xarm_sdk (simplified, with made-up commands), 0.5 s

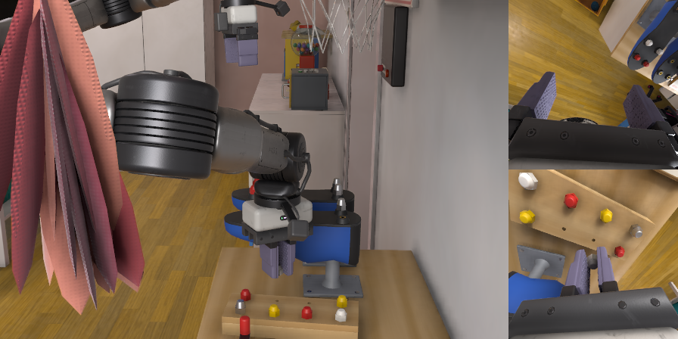R 542 -131 90, 0 0 -100, -96 -29 0, 14. L 545 297 361, 5 -3 -100, 13 -99 4, 94. Camera 375 -1044 500, 14 95 -27, 99 -15 -1
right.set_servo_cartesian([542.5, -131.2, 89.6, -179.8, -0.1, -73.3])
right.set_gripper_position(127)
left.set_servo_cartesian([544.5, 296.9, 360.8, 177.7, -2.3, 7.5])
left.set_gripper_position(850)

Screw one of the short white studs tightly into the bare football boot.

right.set_servo_cartesian([550.0, -102.7, 175.0, -179.8, 0.0, -32.5])
right.set_gripper_position(3)
left.set_servo_cartesian([544.5, 296.7, 361.7, 177.7, -2.3, 7.4])
